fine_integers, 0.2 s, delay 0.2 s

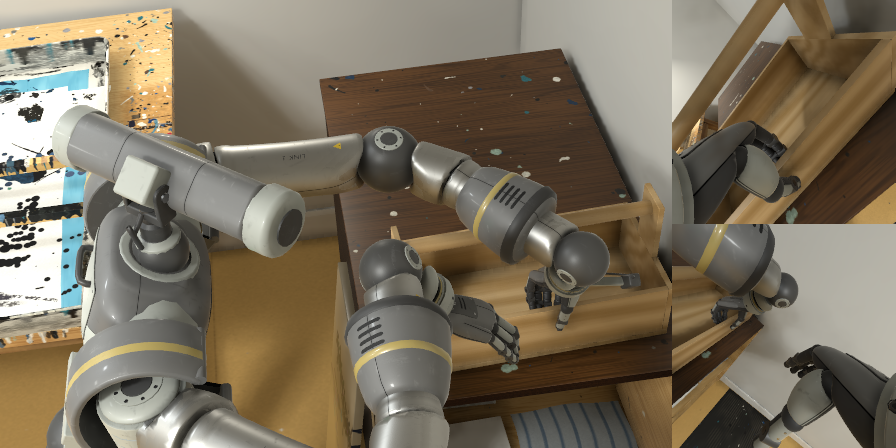R 565 -98 234, 0 0 -100, 100 0 0, 81, tips 13 -10 103, 18 89 104, 3 90 105, -11 90 102, -24 88 86. L 733 76 78, -10 -14 -98, -2 -99 15, 19, tips 13 -24 104, 17 -54 106, 3 -55 106, -11 -54 102, -23 -53 92. Camera 376 -1025 1335, 3 74 -68, 99 -11 -8
56539,-9790,23403,-22214,-22204,8,8060,1254,-1036,10329,1775,8899,10427,330,8962,10528,-1055,8990,10218,-2367,8784,8576,73296,7637,7761,29928,-467,-1518,1859,1291,-2353,10430,1746,-5432,10554,296,-5511,10586,-1083,-5440,10202,-2310,-5256,9190

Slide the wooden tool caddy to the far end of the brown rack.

56550,-9775,23387,-22211,-22206,5,8060,1252,-1034,10329,1776,8898,10428,330,8961,10529,-1056,8989,10218,-2367,8783,8577,73296,7641,8661,29931,-465,-1517,2541,1299,-1935,10431,1746,-5953,10556,297,-5927,10559,-1084,-6018,10205,-2307,-6131,9193
